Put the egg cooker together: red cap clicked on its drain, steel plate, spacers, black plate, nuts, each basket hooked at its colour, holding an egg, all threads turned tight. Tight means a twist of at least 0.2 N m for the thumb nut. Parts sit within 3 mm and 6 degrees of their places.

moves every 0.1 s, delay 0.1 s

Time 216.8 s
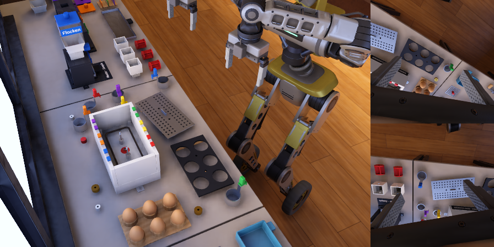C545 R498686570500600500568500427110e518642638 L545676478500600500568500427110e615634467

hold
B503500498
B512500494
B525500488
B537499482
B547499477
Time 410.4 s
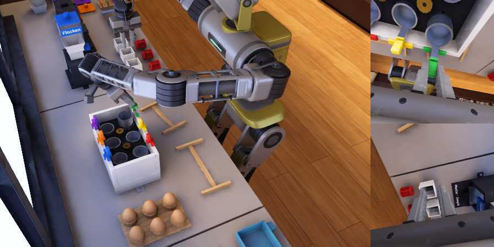C545 R445713573500600500409499459022e483670633 L455719495545587521459500591015e492662447

L500500500
hold
L500500501
L501500502500501500500
L501502502
L501506501
L501508500
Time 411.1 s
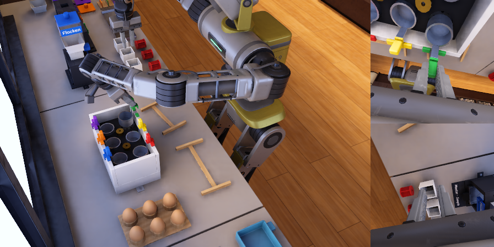C545 R445713573500600500409499459022e483670633 L456719495545587520459500591015e492663447

L500510500
L500511500
L500510500
L500508500
L500507500
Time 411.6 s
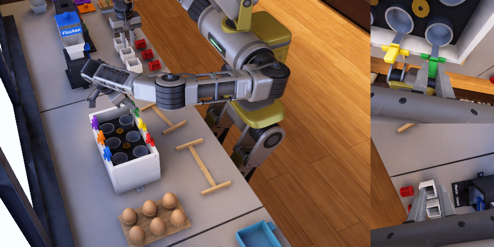C545 R445713573500600500409500459022e483670633 L456725495546587520459500591015e491666447

L500506500
L500504500
hold
hold
L500500500500500500511
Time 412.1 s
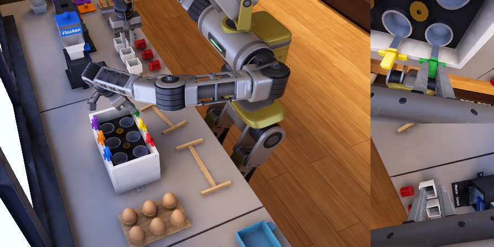C545 R445713573500600500409499459022e483670633 L456727495545587520459500591015e491667447

hold
hold
hold
L500496500
L500489500
L500480499
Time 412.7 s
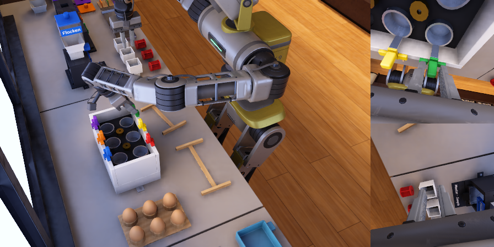C545 R445713573500600500409500459022e483670633 L456727495546587520459500591026e491667447

L501474498
L504477492500500501503
L509487481499500503500e510483477
L514496467498500505503
L519501457497500506500
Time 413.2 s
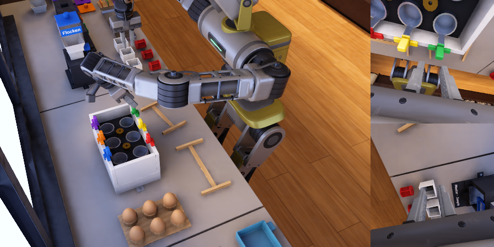C545 R445713573500600500409500459022e483670633 L458716491543588519459500591029e494659441

L522502452497500507503
L522502451496500508500
L522502451496500508504
L522502450497500507500
L522502450497500507504
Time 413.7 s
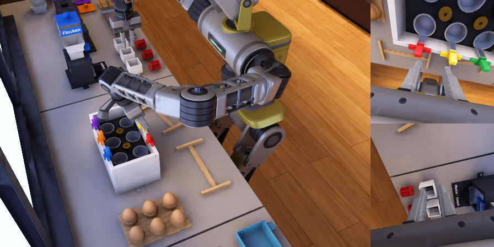C545 R445713573500600499409499459022e483670633 L469717466530594514459500591039e510653417

L522501451496500507500
L523501451496500507503e544497473
L522501450496500507500e546499476
L522502450496500507504e546503480
L522503451496500507500
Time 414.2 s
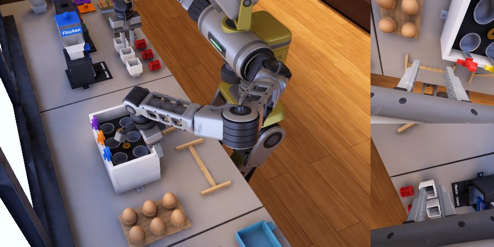C545 R445713573500600499409500459022e483669633 L481718438516598508459500591046e534652400

L521506452497500507503
L521514453497500507500
L519525459497500506500
L515536467497500504500
L510541477498500503500
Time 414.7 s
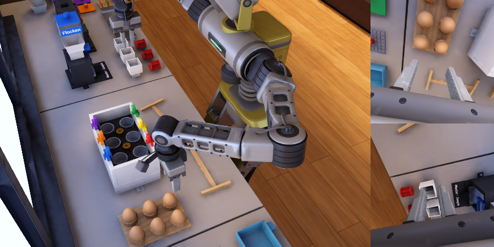C545 R445713573500600499409499459022e483669633 L492724413503600502459499591053e560659393

L505540488499500502500
L502532495499500501500e496504500
L500521499e494501500
L499510500
hold
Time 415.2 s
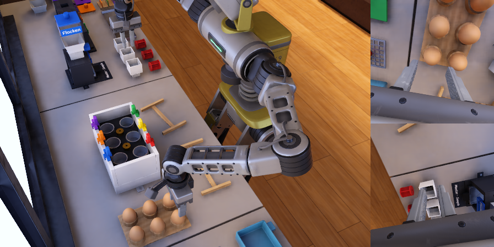C545 R445713573500600500409499459022e483670633 L495743406500600500459500591053e562665392

hold
hold
hold
L501507500
L501514500
L501521500
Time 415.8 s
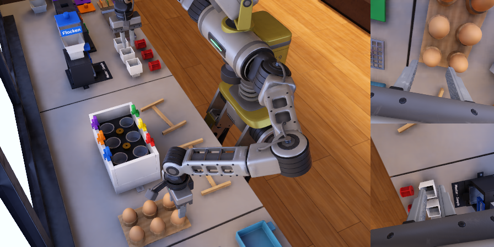C545 R445713573500600500409499459022e483669633 L495745406500600500459500591053e562665392

L500525500
L500521500
L500514500
hold
hold
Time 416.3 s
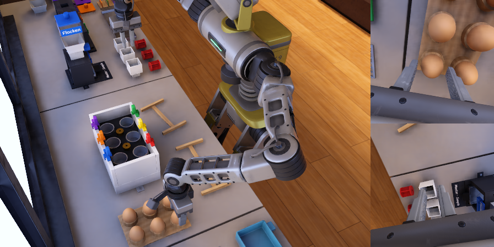C545 R445713573500600500409499459022e483669633 L495755406500600500459500591053e558668392

L500500500
L500500500500500500497
hold
hold
L500500500500500500497
hold
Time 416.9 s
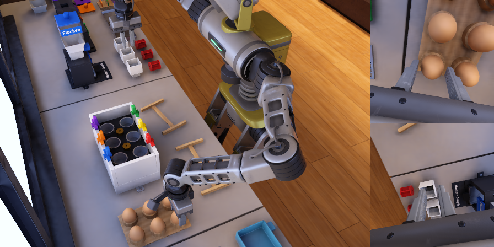C545 R445713573500600500409499459022e483669633 L496756406500600500459500591050e558669392

L500500500500500500497
hold
L500500500500500500497
hold
L500500500500500500497
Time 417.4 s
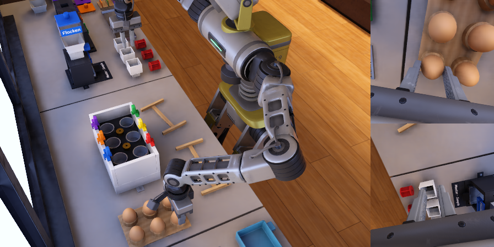C545 R445713573500600500409499459022e483669633 L496756406500600500459500591041e558669392

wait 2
L500499500
L500498500
L500496500
L500493500
L500488501
L500484501
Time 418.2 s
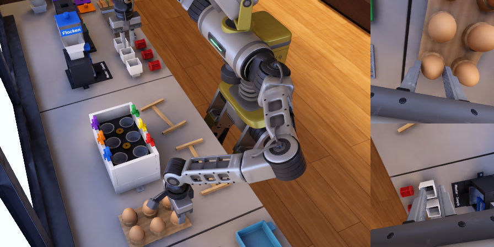C545 R445713573500600500409500459022e483669633 L495755406500600500459500591041e559668392

L499475502
L497465505
L492460513e498487501
L486462522e487484502
L480468530500500500500e478483503
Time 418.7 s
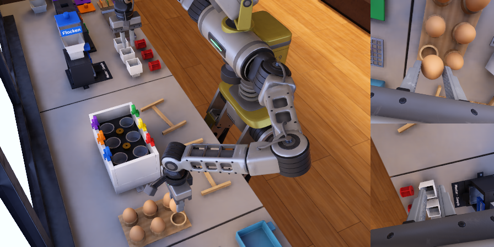C545 R445713573500600500409499459022e483669633 L494739409500600500459500591040e561664392

L477475536
L475480539
L474482540
L474483540
L474483541
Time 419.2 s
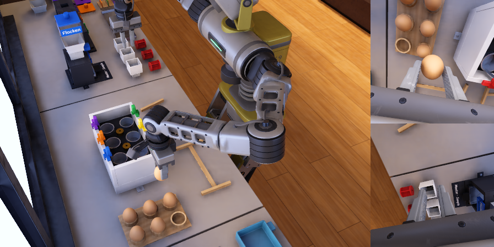C545 R445713573500600500409500459022e483669633 L481725428500600500459500591040e544656396

L475483540e463485519
L475484539
L477486536
L480491532
L485501524
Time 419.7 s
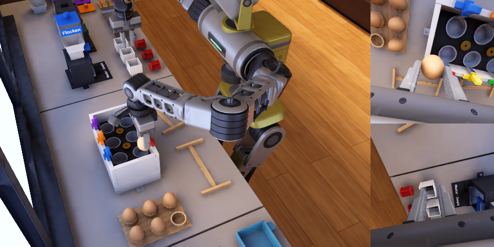C545 R445713573500600500409499459022e483669633 L468717450500600500459500591040e524650406

L491516514
L495526507
L498530502
L500527500
L500519500
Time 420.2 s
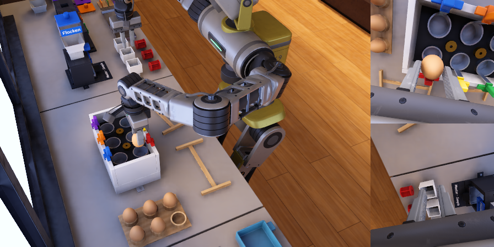C545 R445713573500600500409500459022e483669633 L463725457500600500459500591040e516654411

L500510500
hold
hold
hold
L501503501
L502507501
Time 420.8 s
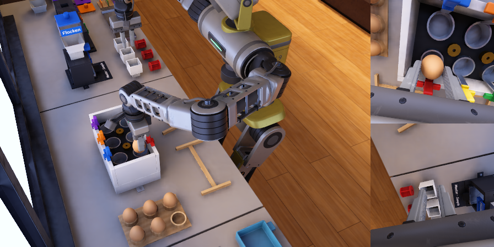C545 R445713573500600500409499459022e483669633 L463731457500600500459500591040e515656411

L502510501
L500512500e497503502
L500512500
L500510500
L500508500
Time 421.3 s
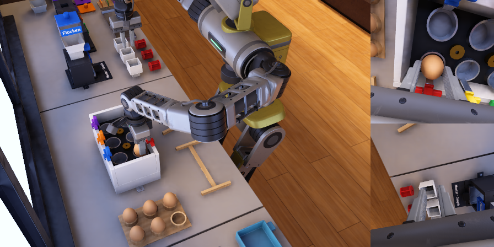C545 R445713573500600500409500459022e483669633 L464736458500600500459500591040e514658412

L500506500
L500504500
L500502500500500500509
hold
hold
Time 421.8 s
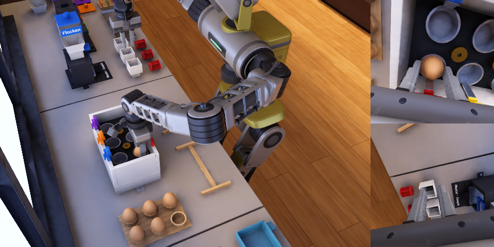C545 R445713573500600500409499459022e483669633 L464739458500600500459500591049e514660412

hold
L500499500
L500492500
L500484499
L502476495
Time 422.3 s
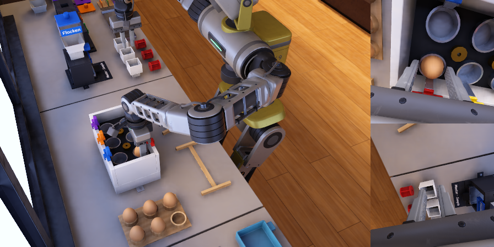C545 R445713573500600500409500459022e483669633 L464738458500600500459500591049e514659412

L504472489
L507480474
L510492461500500500503
L513499453
L515501449e534501481
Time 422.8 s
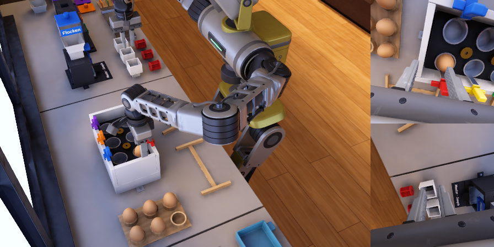C545 R445713573500600500409500459022e483669633 L467727447499600500459500591049e523655405

L515501447
L514501447
L515502448
L515504449
L513511452499500500503
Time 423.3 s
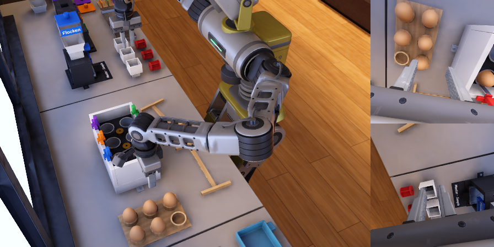C545 R445713573500600499409499459022e483670633 L474728419499600501459499591052e542658396

L511519457
L508527471
L505531484500500500500e500509499
L502525493
L500516498
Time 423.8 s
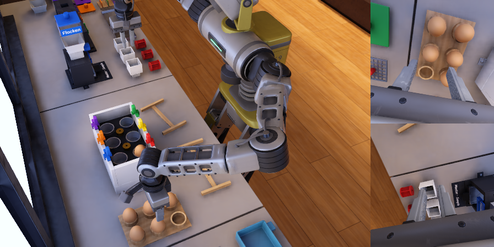C545 R445713573500600500409499459022e483670633 L480739399500600500459500591055e549663394

L499507500
L500502501
hold
hold
L501507500
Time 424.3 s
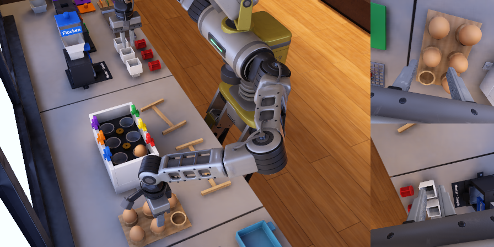C545 R445713573500600500409499459022e483670633 L480744399500600500459500591055e548665394

L501514501
L501522501
L501525500
L500521500
L499513500500500500500
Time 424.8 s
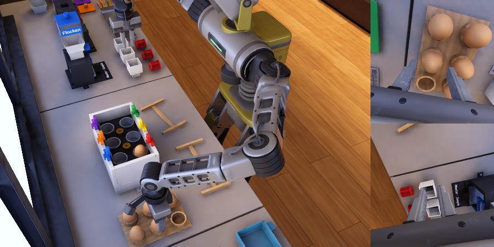C545 R445713573500600500409499459022e483670633 L480752399500600500459500591055e546668394

L500506500
hold
hold
L500500500500500500497
hold
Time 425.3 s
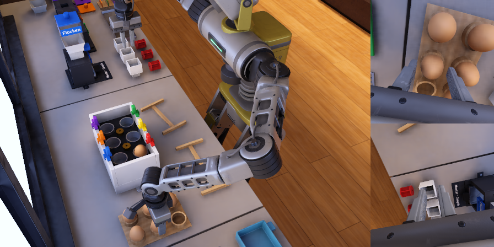C545 R445713573500600500409499459022e483670633 L480756399500600500459500591055e545669394

L500500500500500500497
hold
L500500500500500500497
hold
L500500500500500500497
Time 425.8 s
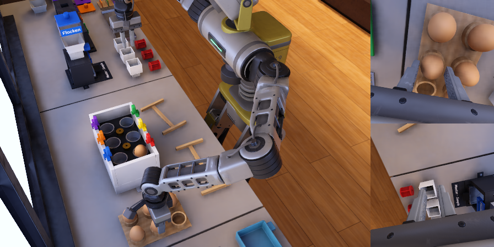C545 R445713573500600500409499459022e483670633 L480756399500600500459500591047e545669394

hold
L500500500500500500497
hold
L500500500500500500497
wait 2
L500498500
L500496500
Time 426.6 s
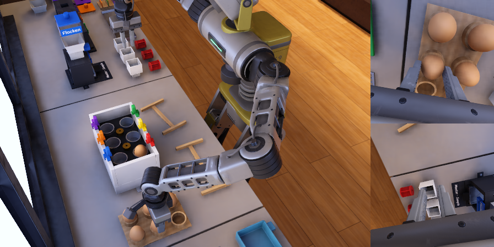C545 R445713573500600500409499459022e483670633 L480756399500600500459500591041e545669394

L499494500
L500492500
L500487500
L500481501
L497471504
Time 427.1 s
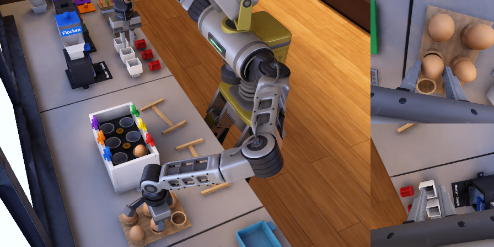C545 R445713573500600500409500459022e483670633 L480752399500600500459500591041e546668394

L494462509e501483501
L489460518
L483464526
L478471534
L476478538
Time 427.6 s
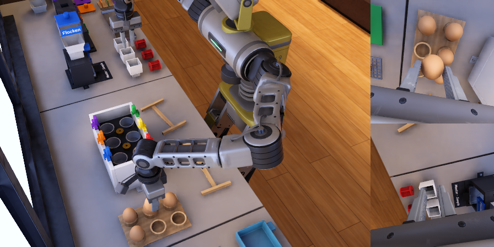C545 R445713573500600500409499459022e483669633 L476733407500600500459500591041e544660395

L475482539
L474483540e468488516
L474483540e467487519
L474483541
L475483540
